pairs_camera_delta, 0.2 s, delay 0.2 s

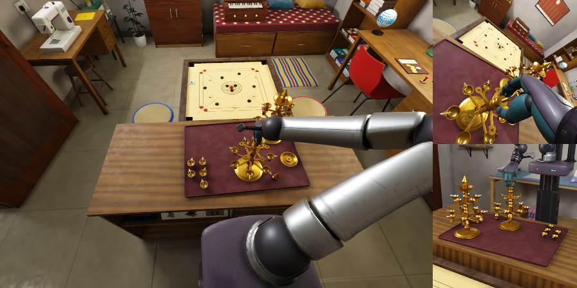R 175 -20 820, 1 58 81, 9 -81 58, 23, tips 16 27 124, 24 66 126, 6 64 125, -10 40 66, -22 39 59. Base. Head -6 54. Camera 1717, 0 -58 -81

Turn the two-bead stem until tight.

position x=-1 y=-2 z=+0 rotation rx=+0.7 ry=-1.6 rz=-1.5 grip=-18 thumb thumb_x=+2 thumb_y=+28 thumb_z=-10 index index_x=-2 index_y=-16 index_z=-5 middle middle_x=-1 middle_y=-14 middle_z=-7 ring ring_x=+0 ring_y=+0 ring_z=-3 little little_x=+1 little_y=+0 little_z=-3 | base forward=+0 left=+0 turn_left=+0.0 | head pan=+0.0 tilt=-0.1
